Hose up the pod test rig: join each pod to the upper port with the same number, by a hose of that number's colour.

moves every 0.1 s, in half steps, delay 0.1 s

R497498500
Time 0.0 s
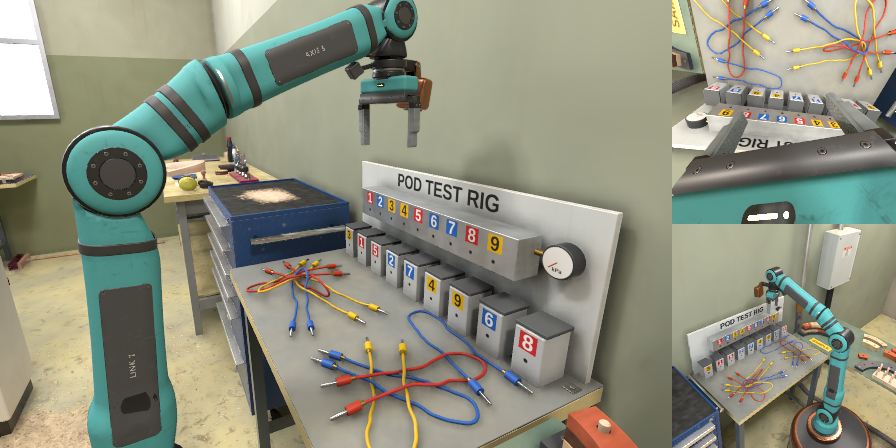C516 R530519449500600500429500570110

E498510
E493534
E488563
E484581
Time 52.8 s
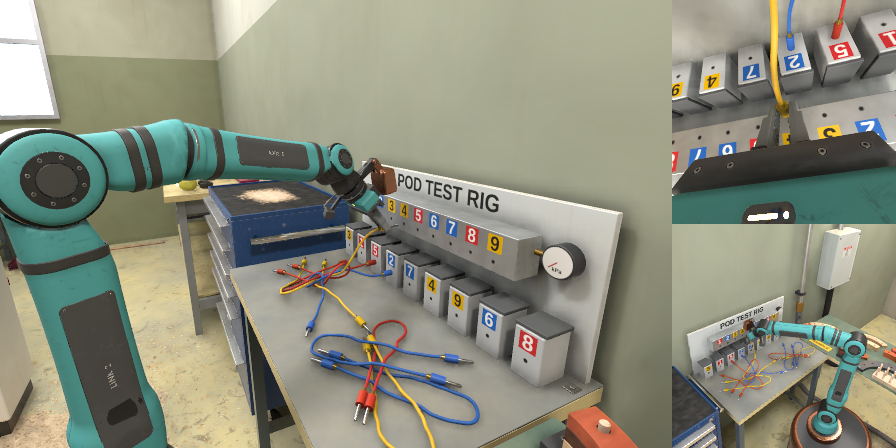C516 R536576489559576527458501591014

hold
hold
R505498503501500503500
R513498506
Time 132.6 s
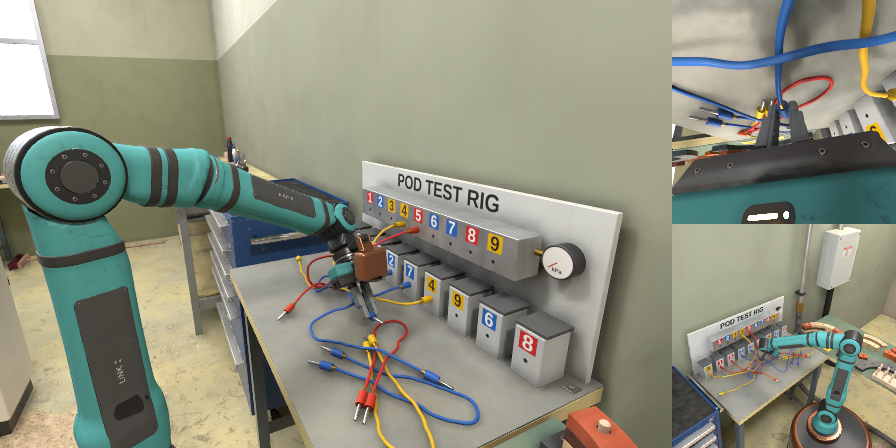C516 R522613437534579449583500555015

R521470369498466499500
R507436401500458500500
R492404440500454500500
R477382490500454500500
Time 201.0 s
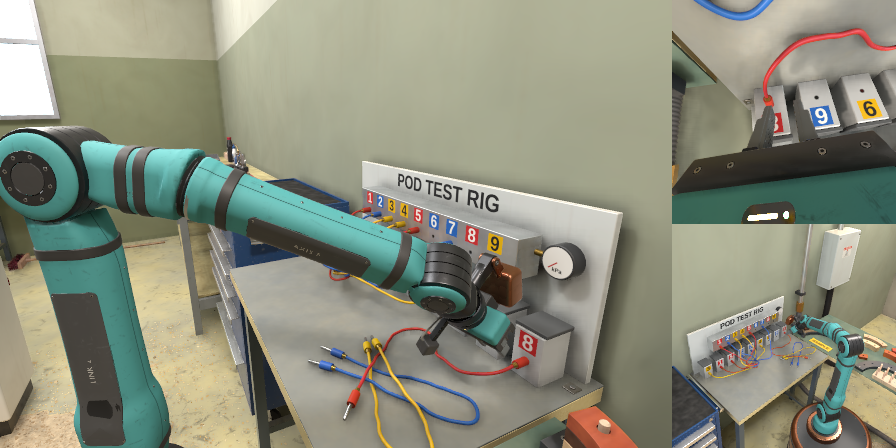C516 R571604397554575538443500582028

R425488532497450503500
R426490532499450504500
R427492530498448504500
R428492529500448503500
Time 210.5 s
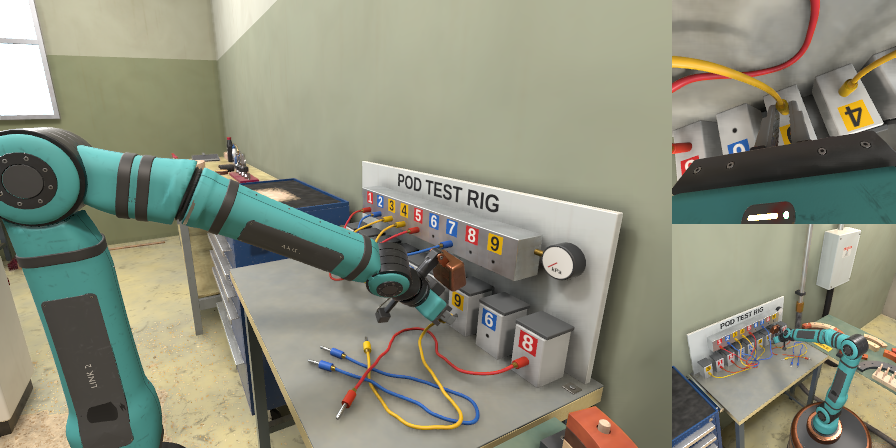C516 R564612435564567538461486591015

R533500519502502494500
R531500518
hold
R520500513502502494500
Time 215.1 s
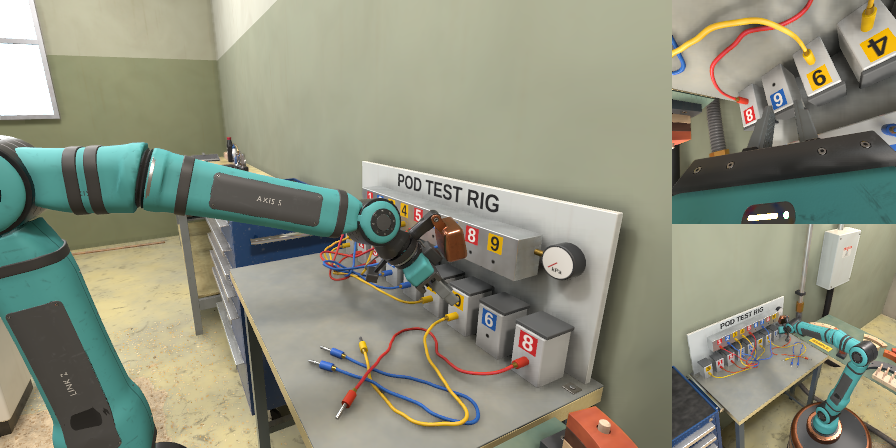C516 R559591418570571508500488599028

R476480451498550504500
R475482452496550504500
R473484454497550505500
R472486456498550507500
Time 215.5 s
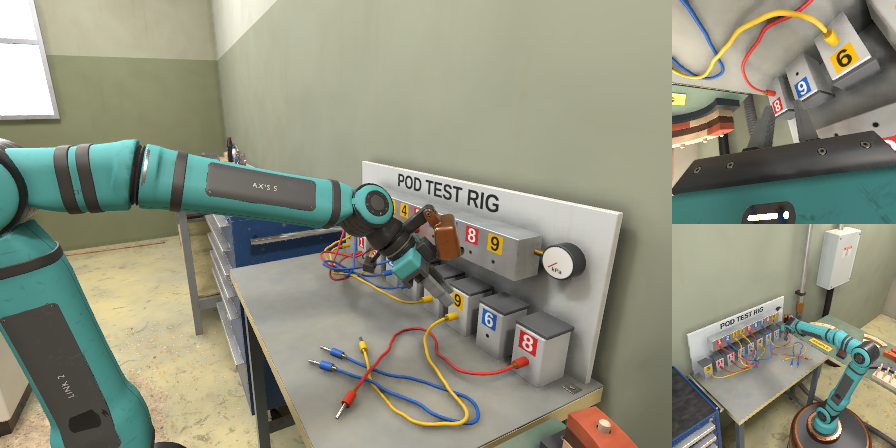C516 R556588411568573488528490595028

R471488457500550506500
R468490459500550506500
R466494459500550504500
R465496461499550505500
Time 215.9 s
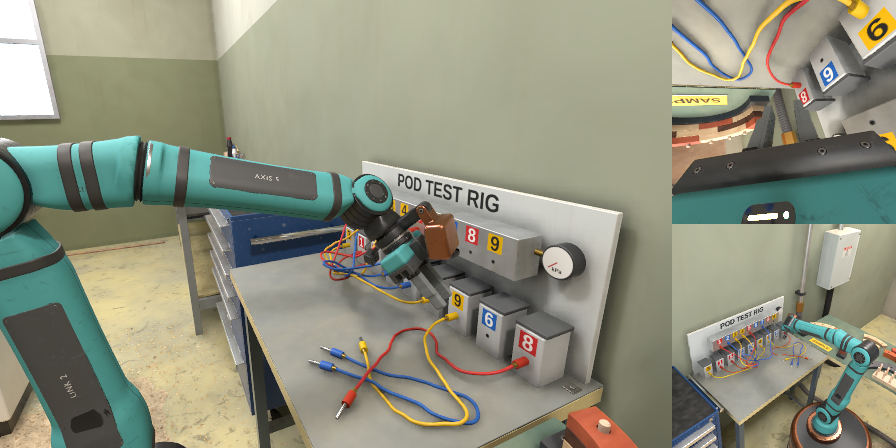C516 R551586403559575470554491584028

R465496464500550507500
R462498466501550507500
R460498466501550507500
R456500468502550507500
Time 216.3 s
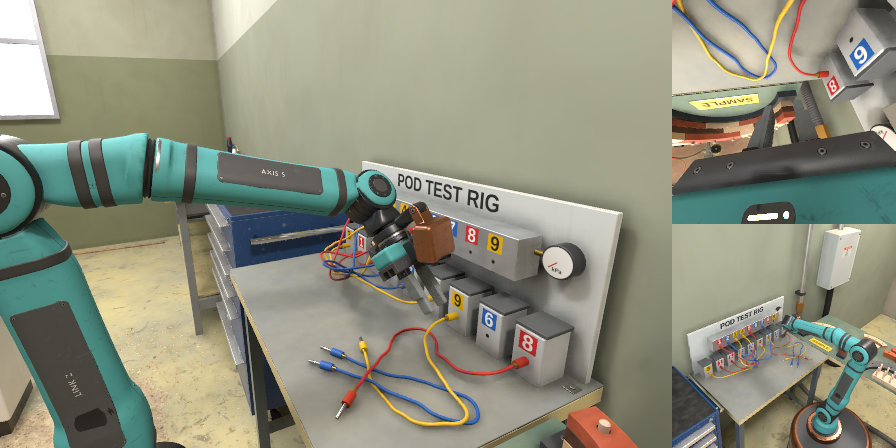C516 R545586397546577455576493565028

R457502471503550505500
R456504472504550505500
R454506476502550504500
R453506477502548505500
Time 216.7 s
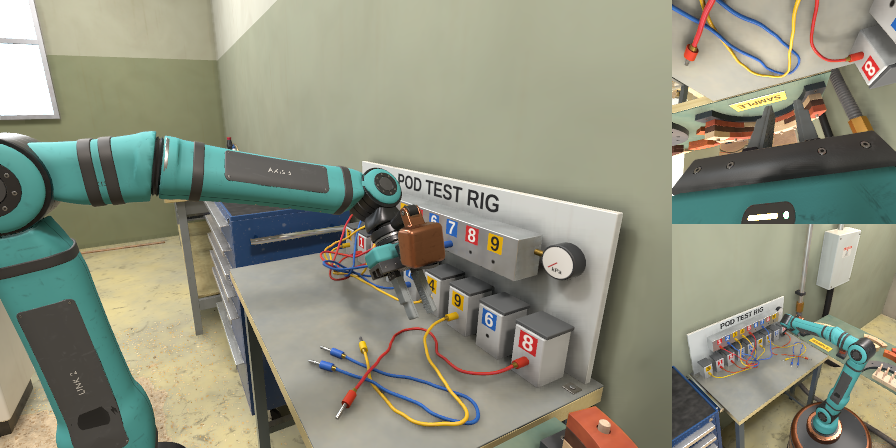C516 R538586392529579445591494540028

R452508481502548505500
R449510482505550506500
R448512487505550505500
R447514489505550505500
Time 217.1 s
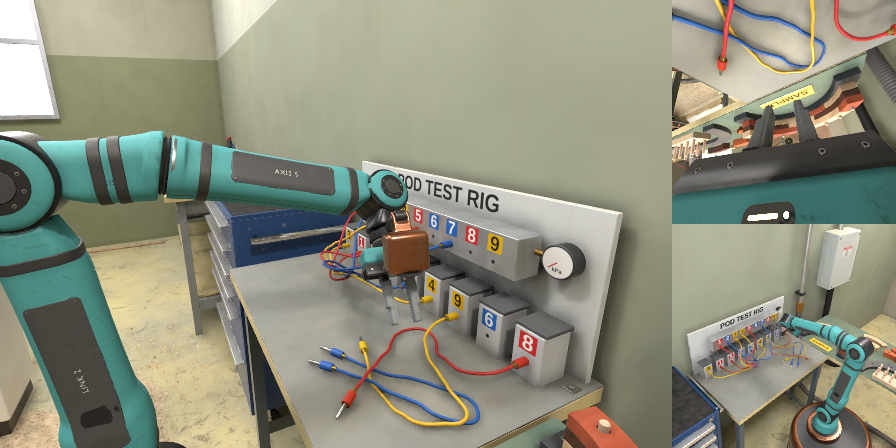C516 R531588389511580441599496513028

R446516495504550504500
R446518499504550504500
R446520503504550502500
R446524507506548501500
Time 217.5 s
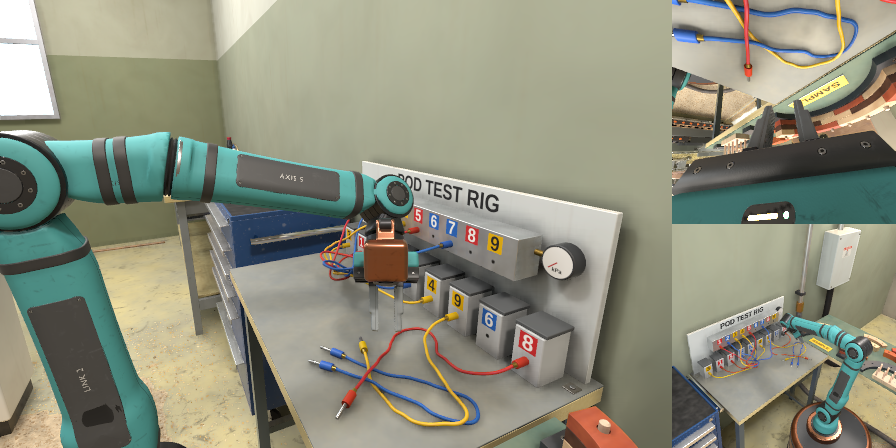C516 R522591388493582443599498484028

R447528512506548501500
R451534519507550502500
R462532518505542502500
R477522512
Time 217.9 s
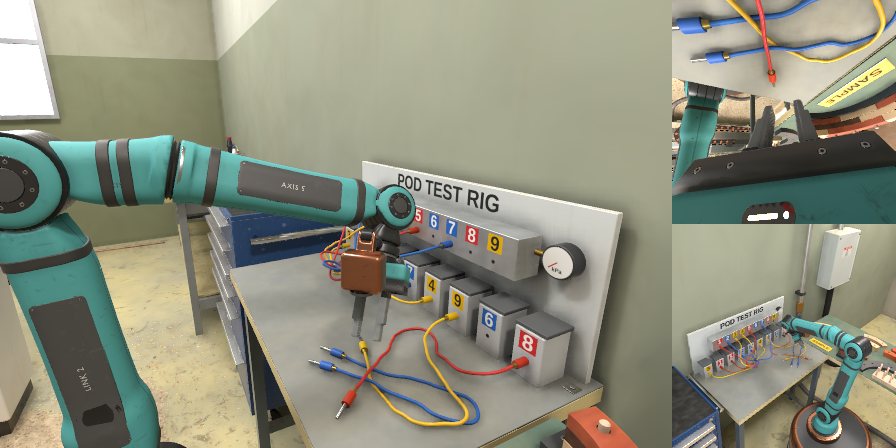C516 R514596391477583450590499457028

hold
R494500501
hold
hold
R486518480500502500500
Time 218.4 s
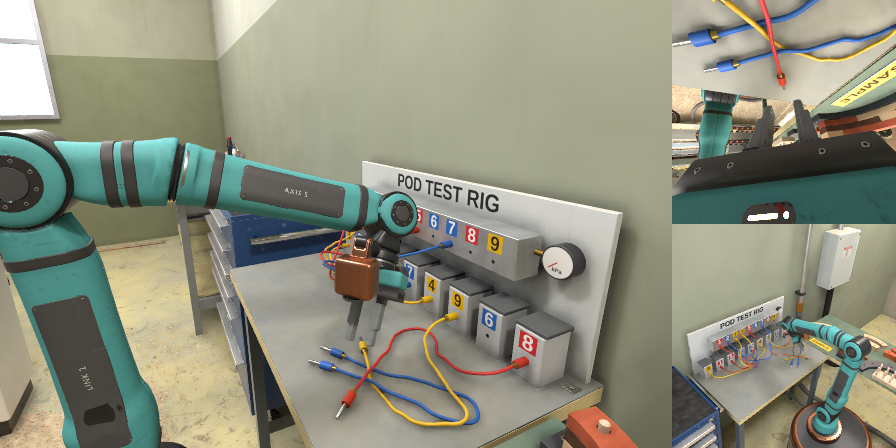C516 R512598392473584453587500450028

R476540463500504500500
R469564453499506498500
R473576458499506498500
R480576470
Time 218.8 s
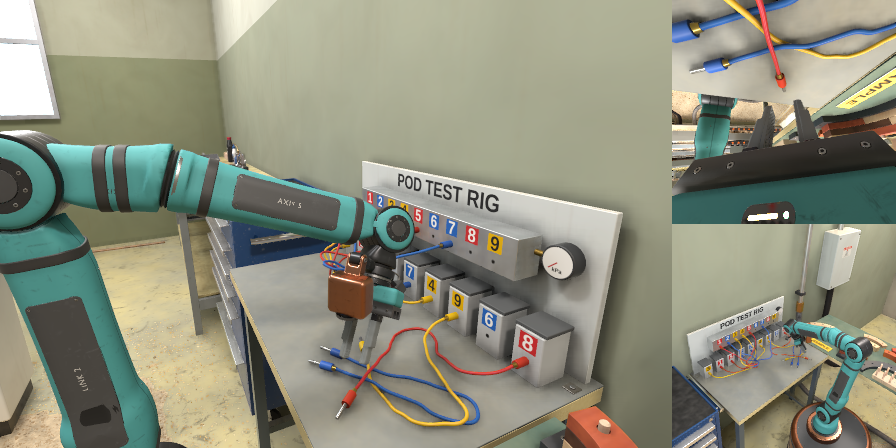C516 R508605386472584453586500448028

R489568481500504500500
R492554491
R495544496
R497534499
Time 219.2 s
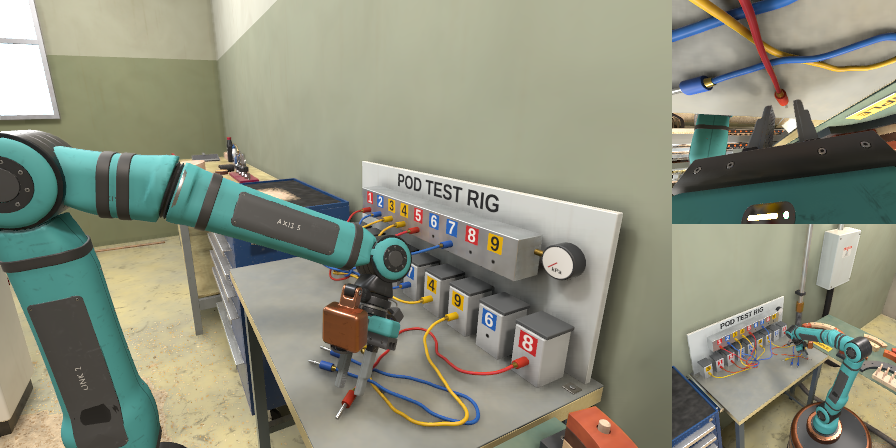C516 R507617383471584454585500447028

R499526498
R500514500
hold
hold
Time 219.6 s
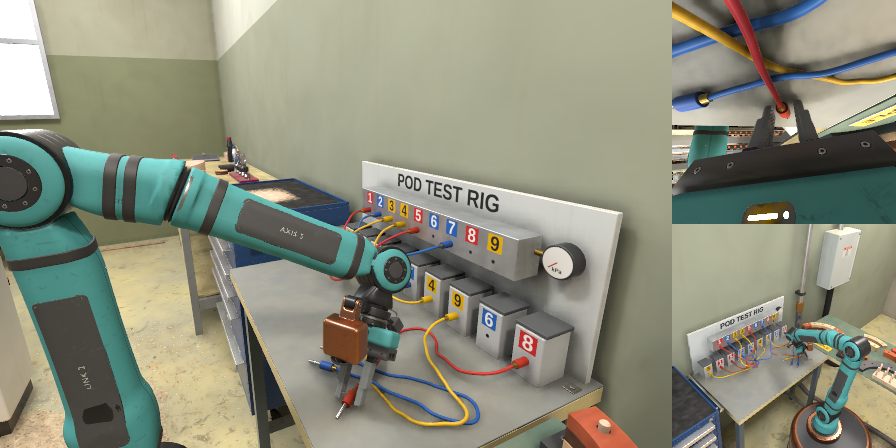C516 R507621383471584454585500447028

R497498499500500500473
hold
hold
hold
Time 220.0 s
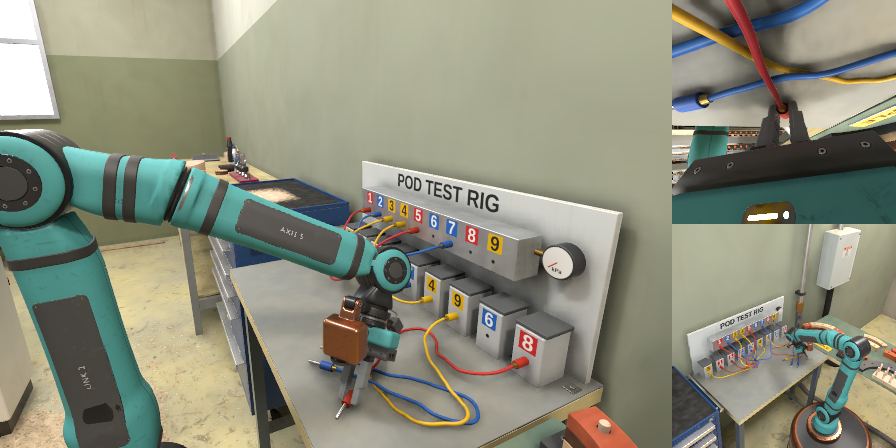C516 R506621383471584454585500447014

hold
hold
hold
hold
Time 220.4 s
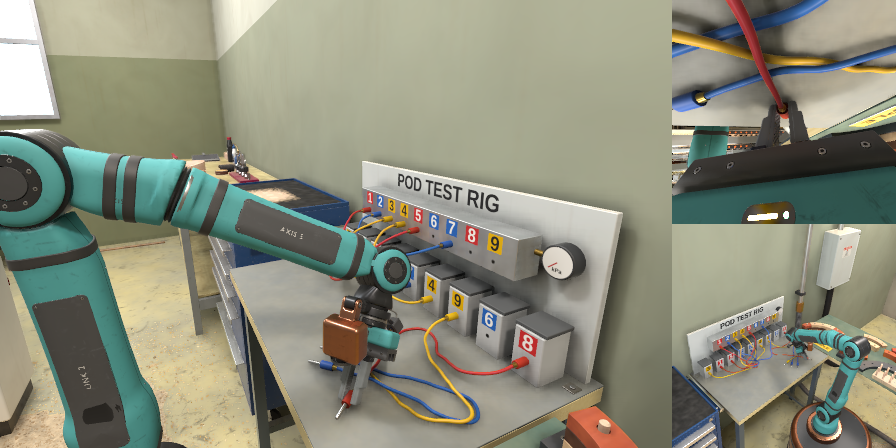C516 R506621383471584454585500447014

R496472493500494500500
R496444486500488500500
R494426475499474498500
R498422469497464499500
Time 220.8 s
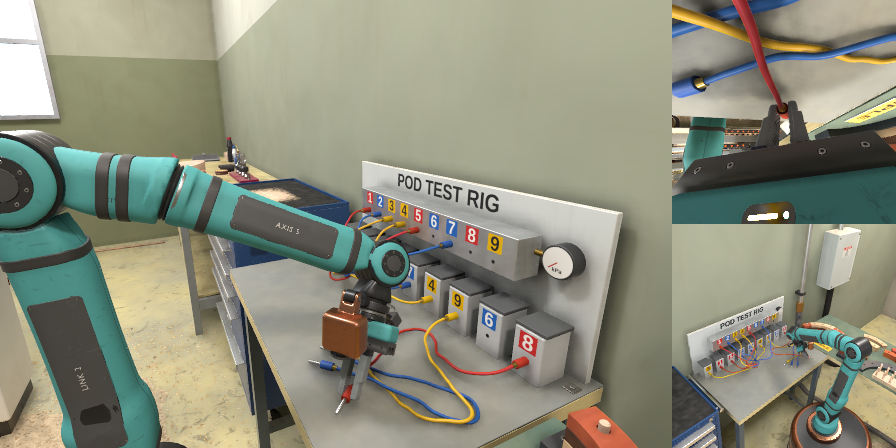C516 R506616382472584453587500450014

R501428468496454500500
R506430471496452502500
R515432479496450501500
R521434487496450501500
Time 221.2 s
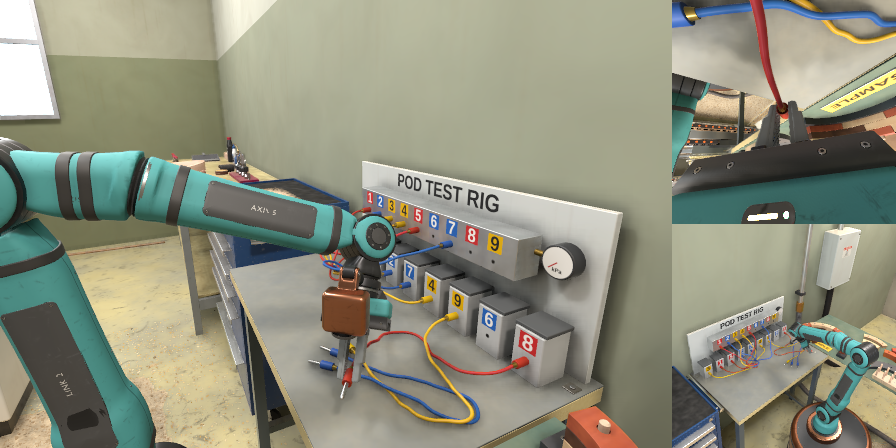C516 R507604377485583446596500473014

R529440499496450499500
R534446509496450499500
R538450517496450498500
R538456523496448498500
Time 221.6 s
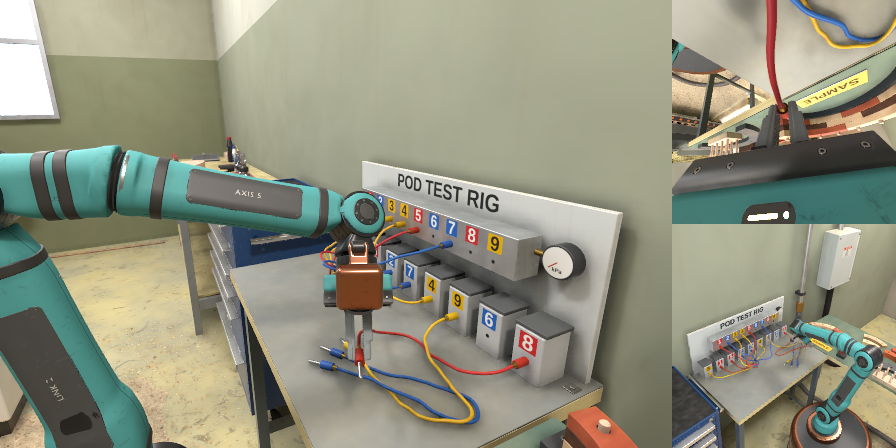C516 R512594377501581442600500502014

R538460528496450498500
R538464531496450497500
R540466535496450497500
R540470536496450499500
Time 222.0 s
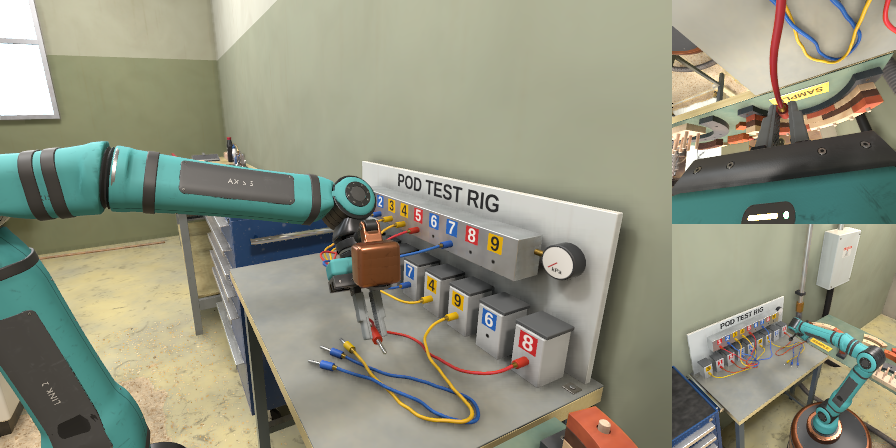C516 R518588382518580443595500531014

R540472538498448499500
R539474539499450497500
R537474540499450497500
R537476543498450496500
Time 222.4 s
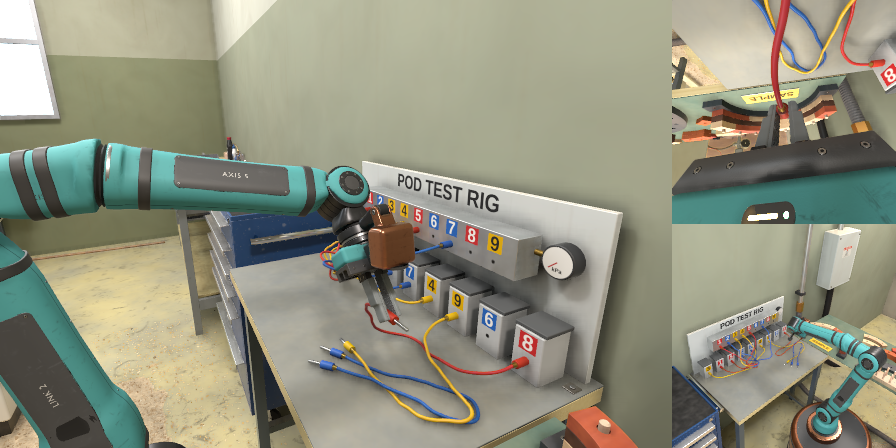C516 R525584388535579449582500557014

R538478543498448496500
R539478544498448496500
R538480547499450496500
R538480547499450496500
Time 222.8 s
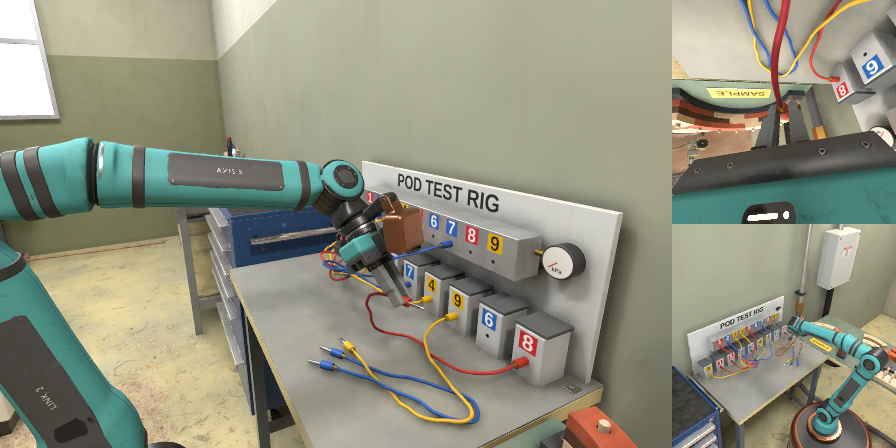C516 R532580396549577460562500578014

R537482547499450496500
R536482548500450496500
R535484549500450496500
R536484552501450497500
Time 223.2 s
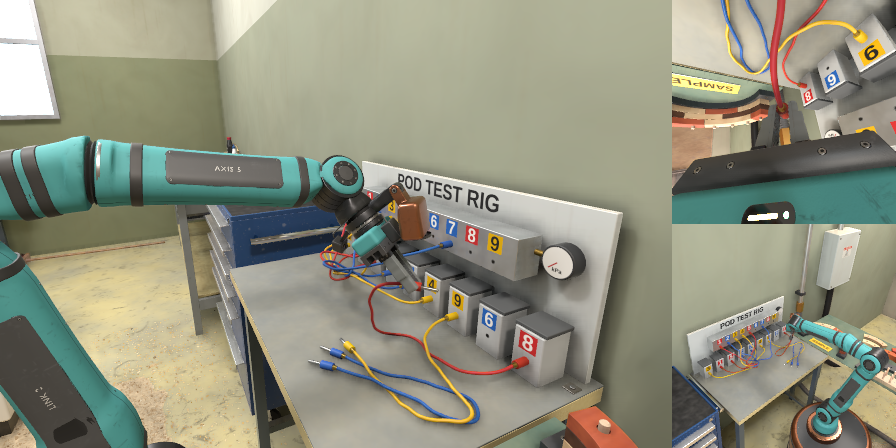C516 R538577404560576475538500593014

R538486552501450497500
R538486554501450496500
R540488555501448496500
R540488557501448496500
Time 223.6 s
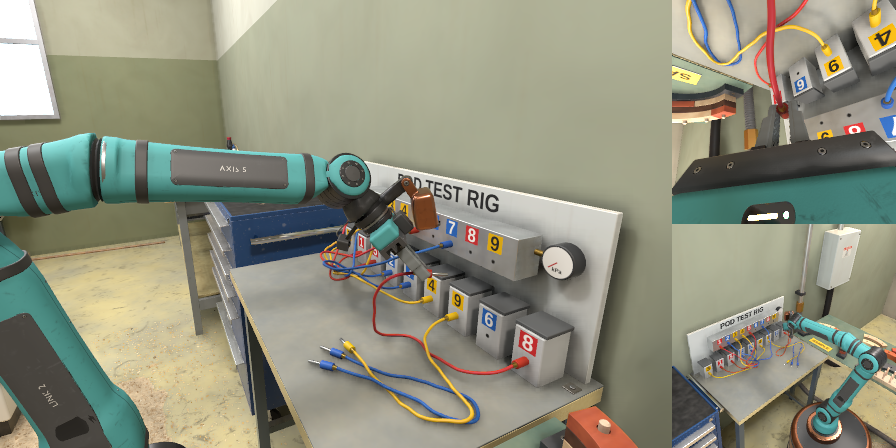C516 R545576413566575494509500600014

R541490558500450496500
R543494559500450496500
R547496560500450496500
R549500561503452496500
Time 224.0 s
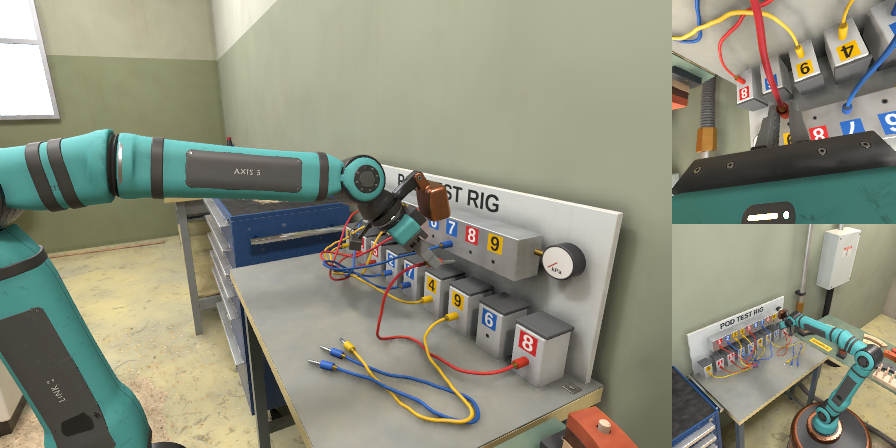C516 R552575423566574513480501598014

R551504555503462497500
R547508544503474497500
R532506527501486498500
R516502513
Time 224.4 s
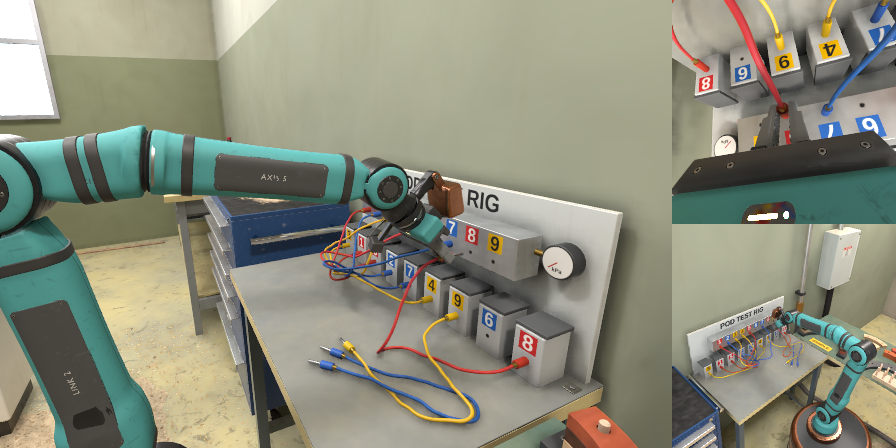C516 R561576432563573527460500592014

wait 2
R498498499
hold
R502498501
R507498503501498503500
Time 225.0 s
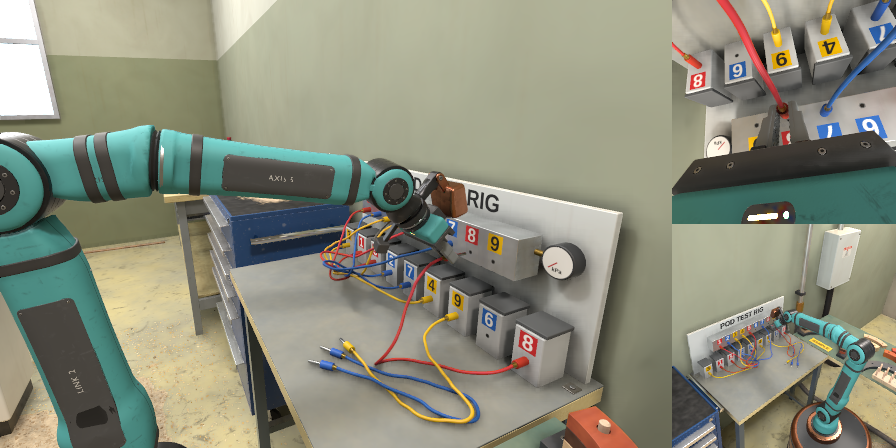C516 R562576433563572528459500591014

R515498507501496503500
R516498507
R520498509
R522498510501500498500
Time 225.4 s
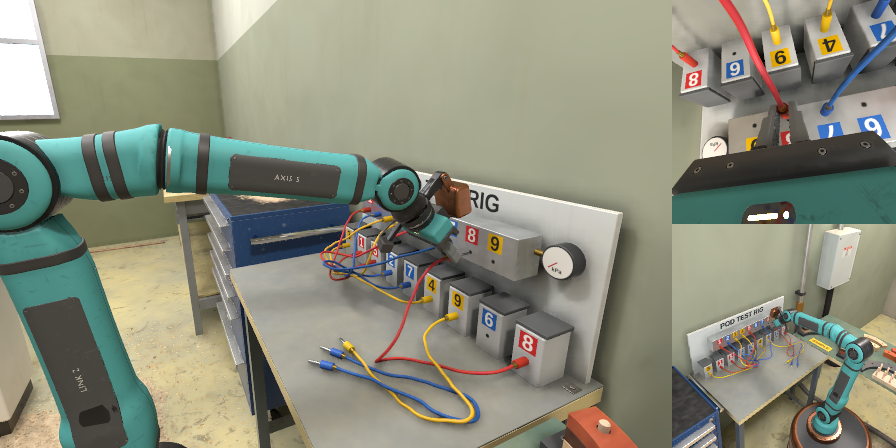C516 R564576434562573529458500591014

R525498512
R527498513502500496500
R528498515
R532498517503500495500
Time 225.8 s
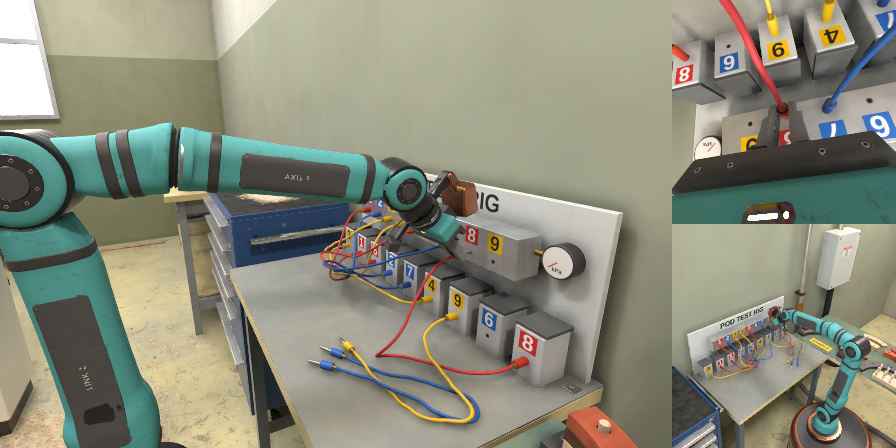C516 R568576436562573529458500591014

R532498517
R534498518
R534500518
R526500514503500493500
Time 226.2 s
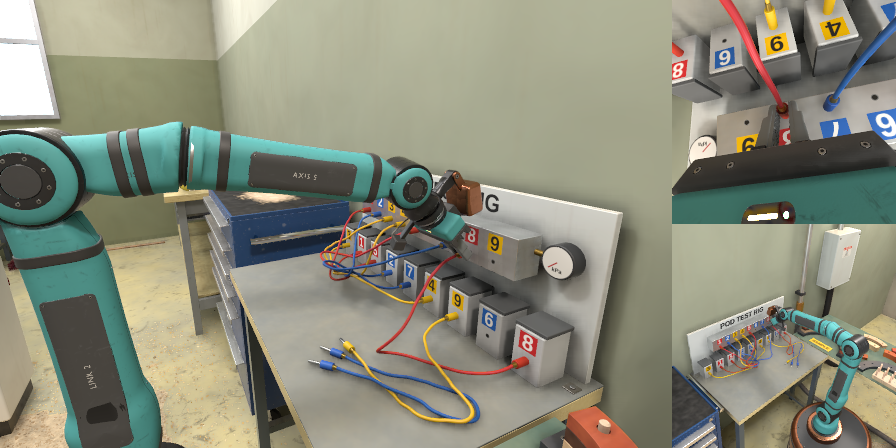C516 R571576437562573529458500591014

R521500512
hold
R516498509503498495500
R507498503501498498500
R500496500500498500500
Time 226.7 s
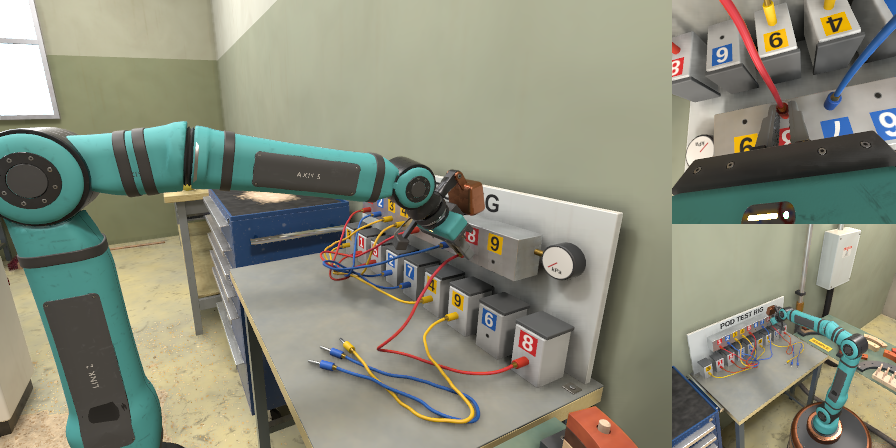C516 R572576437562573529458500591014

R497496497499500502500
R495496497
hold
hold
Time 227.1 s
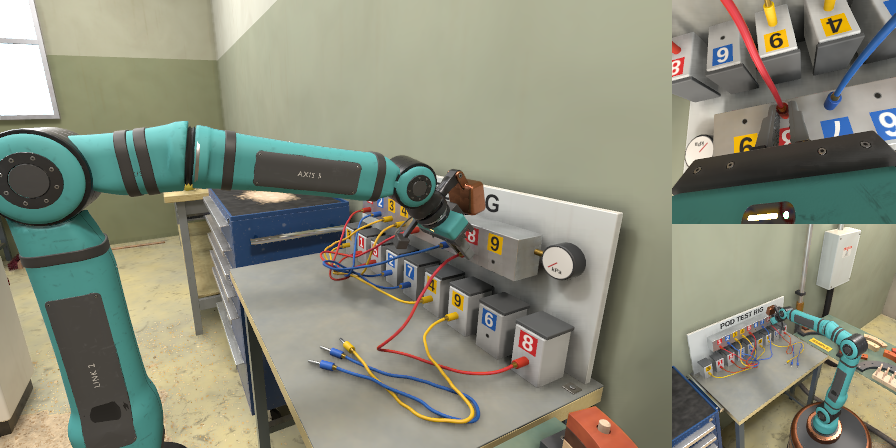C516 R572576437562573529458500591014

hold
R495496497500500500513
hold
hold
R498498499
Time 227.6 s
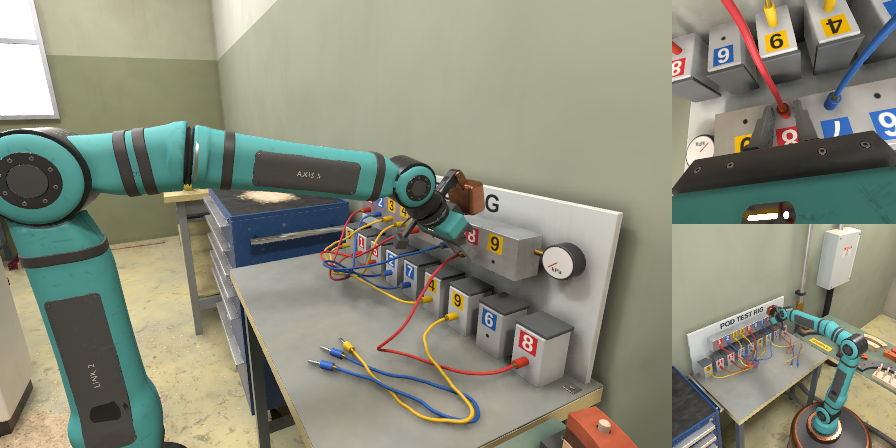C516 R572576437562573529458500591027

R493484497
R480460491
R467432485500492500500
R457412482500478500500
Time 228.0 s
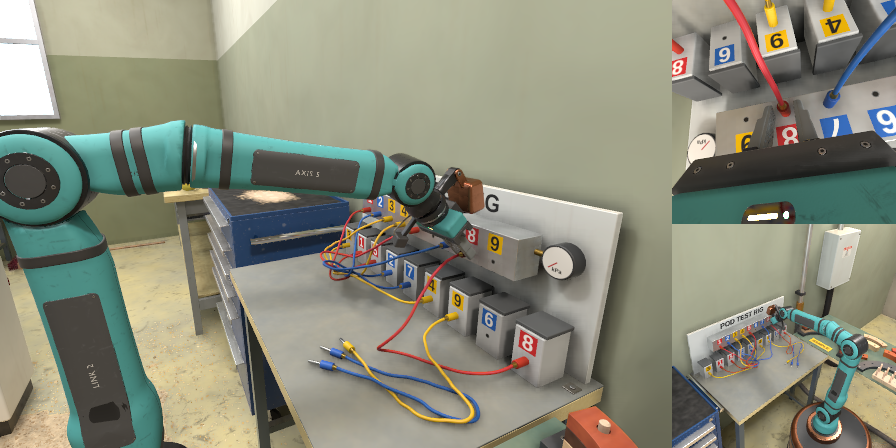C516 R571575437561573529458500591027

R453408482499464502500
R450408483499456502500
R448416481499454502500
R447424481499452502500
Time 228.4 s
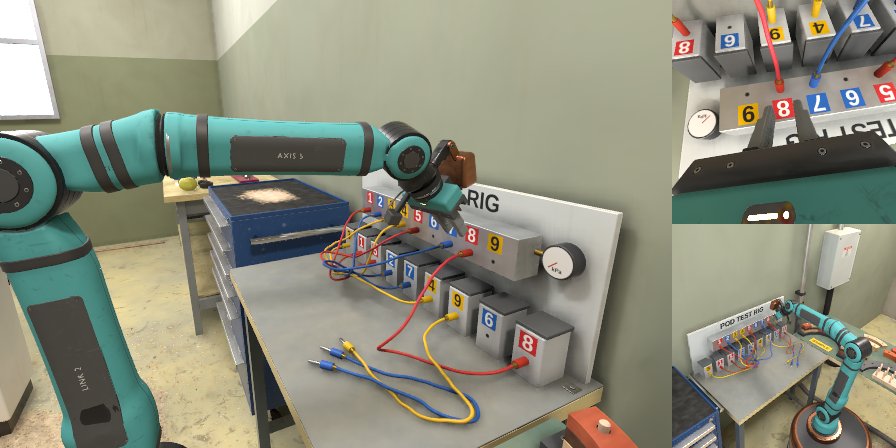C516 R564560434556574538444500583027

R445432480499452502500
R442438478499452501500
R438446474500452500500
R434456472498452501500
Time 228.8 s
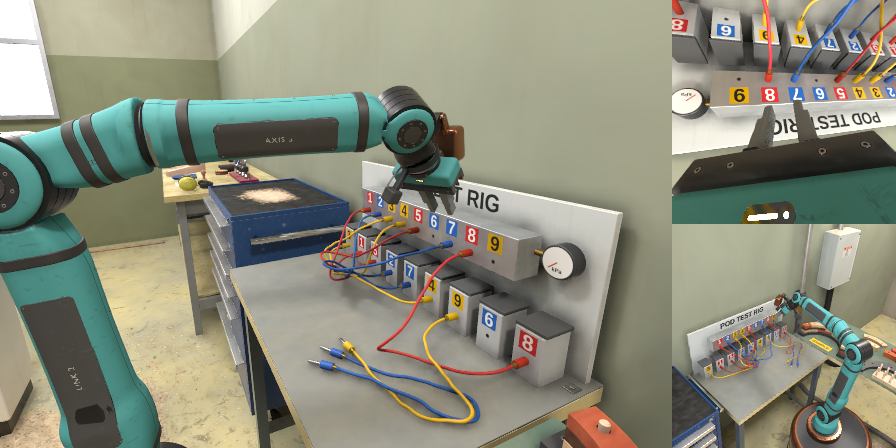C516 R555548430543575551423500564027

R432468468500452503500
R430480468499452503500
R429494465499452503500
R429504464498452501500
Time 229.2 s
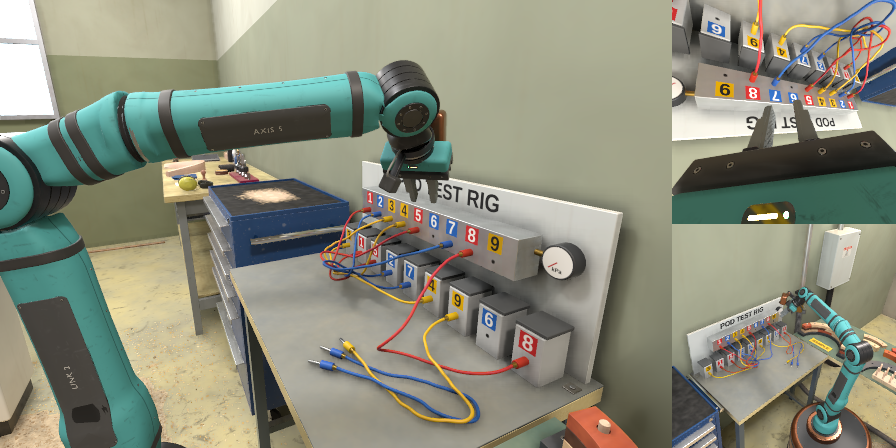C516 R544542425527575560409500541027

R429514464498452501500
R432524466498452501500
R435532467498452502500
R439540469496452503500
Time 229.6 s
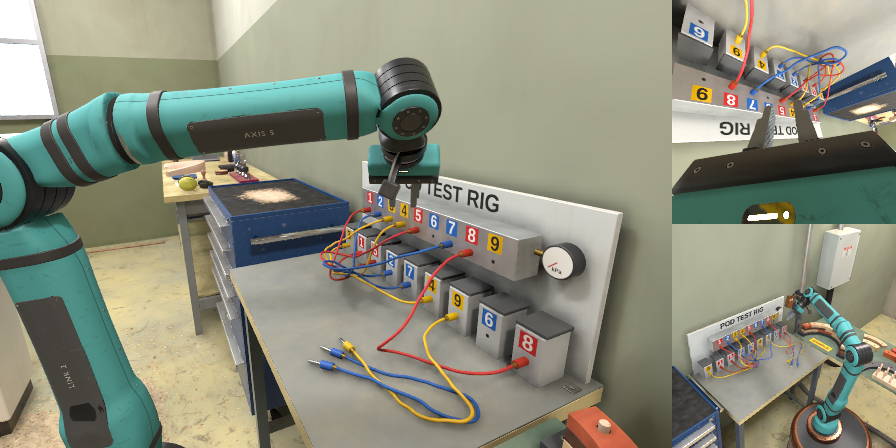C516 R533544420510576565401501514027

R442546470496452502500
R444550472496452502500
R448554473498452502500
R451558473498454500500
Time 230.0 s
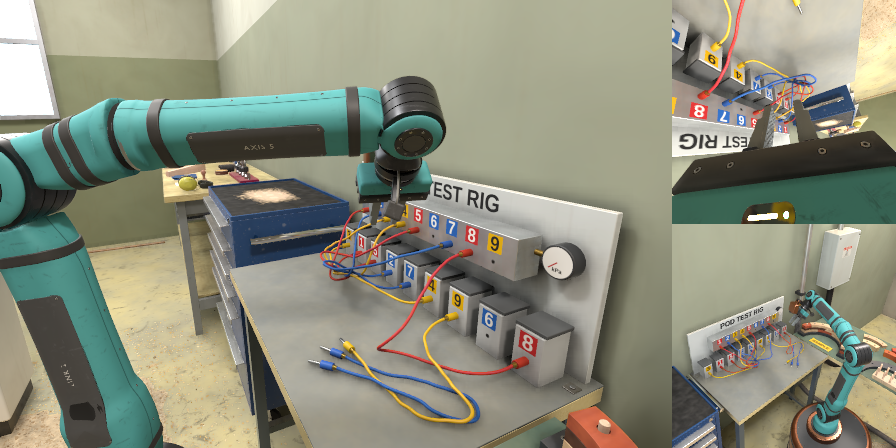C516 R523551415492577564401501487027

R452562474498454500500
R454562473496452499500
R456564474496452501500
R460568476497452501500
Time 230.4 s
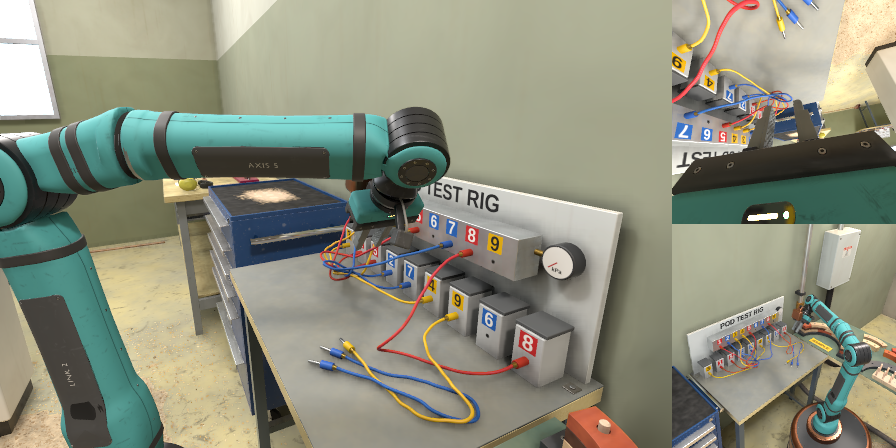C516 R515561411476577559408501461027

R462572478497452501500
R464574478498452499500
R464578478498452499500
R466582478498452499500
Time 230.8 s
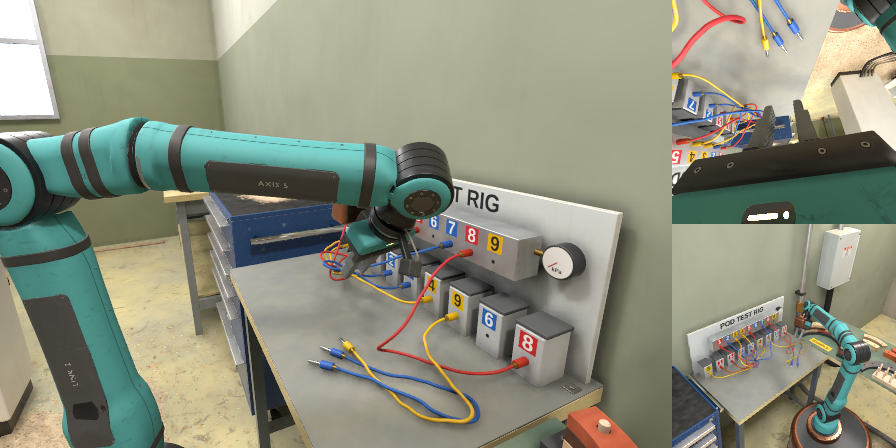C516 R509573407461578549422501437027

R471586478499454499500
R475588482497456500500
R480572485497464500500
R489544491
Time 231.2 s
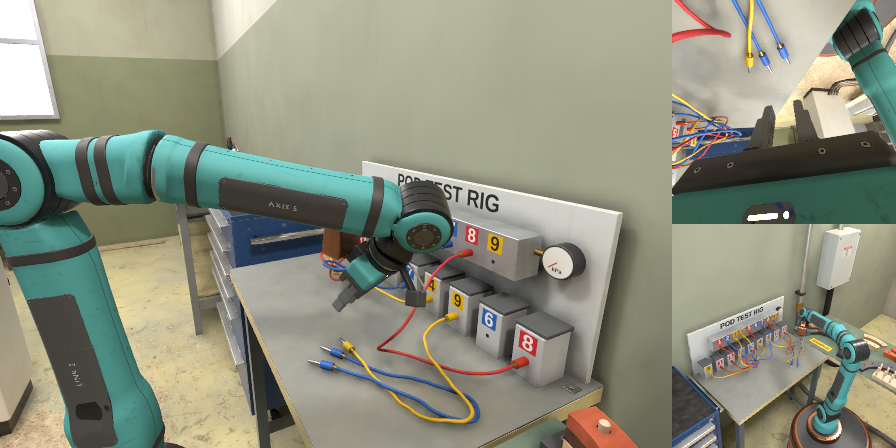C516 R504587404450579536442501419027

hold
hold
hold
hold
R483526510500496500500
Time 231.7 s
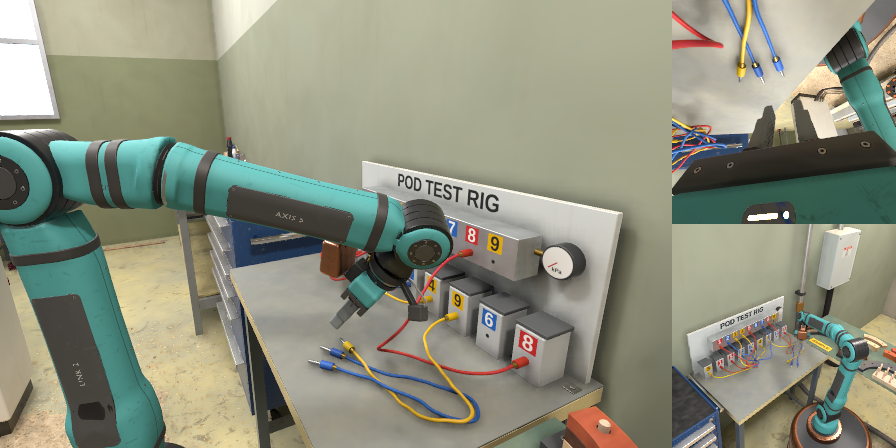C516 R503593403447579531450500413027

R468554521501492502500
R459584526502488503500
R464596522505488504500
R475594513
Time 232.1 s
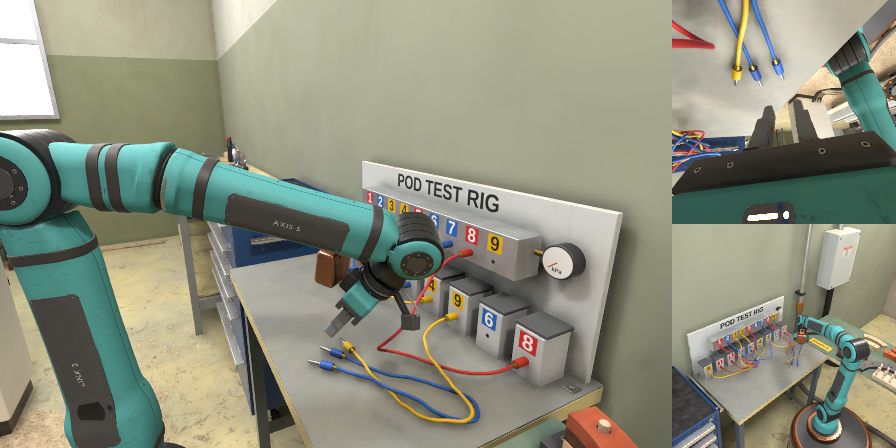C516 R500600405445578529453500412027

R486582507504494503500
R492564502
R496550500501498502500
R497538499
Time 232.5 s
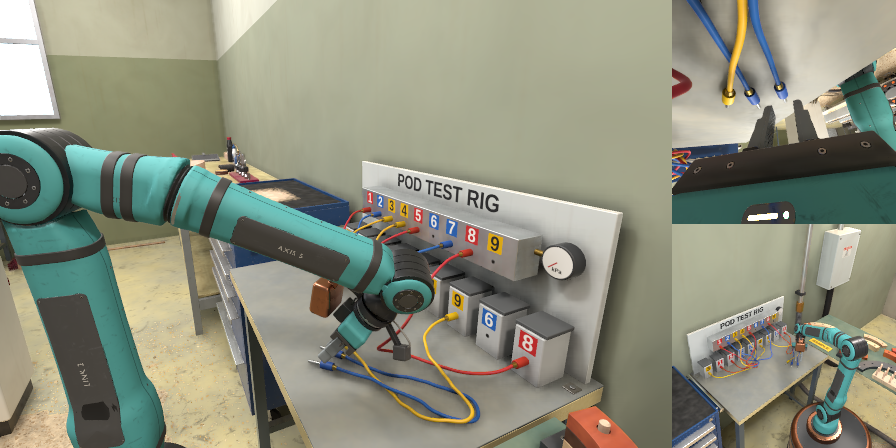C516 R497615407442576528457501410027

R498528501
R498516501
hold
hold
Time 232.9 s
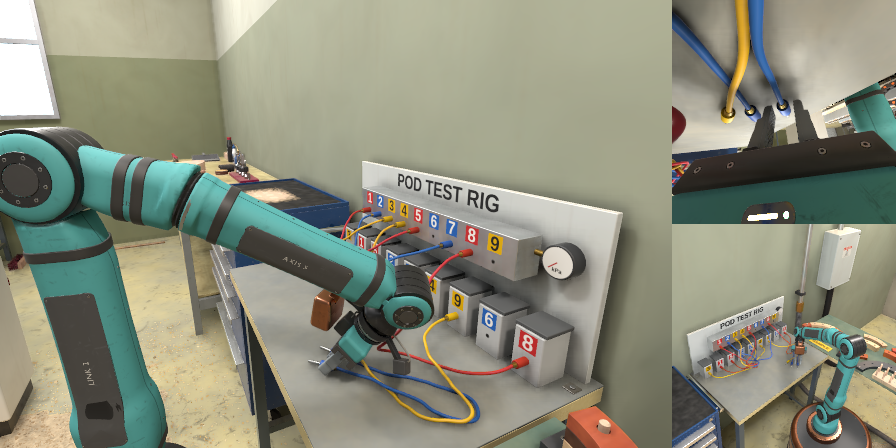C516 R496621407441576528457500410027

R497498499500500500473
hold
hold
hold
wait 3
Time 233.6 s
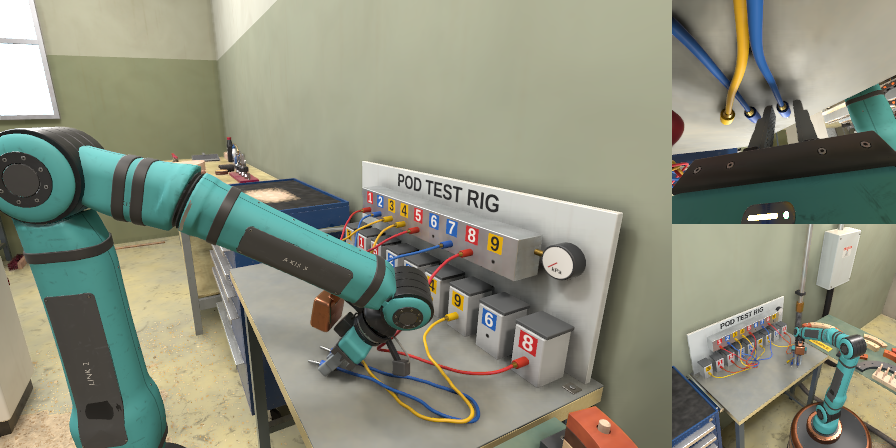C516 R496621407441576528457500410016

hold
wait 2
R501476497500508500500
R504454494498518501500
R506438490499530503500
